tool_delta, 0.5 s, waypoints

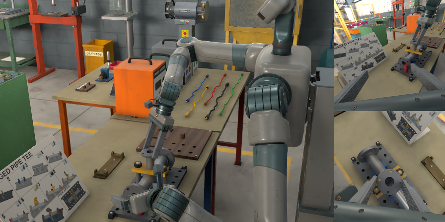R -75 806 1516, -31 94 -16, -45 0 89, 74. L -106 725 1090, -42 41 81, 89 0 46, 128. Base. Camera 986, 0 38 92, 100 1 0

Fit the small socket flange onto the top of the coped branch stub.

R500500500500500500514 L500500500500500500500 B500500500
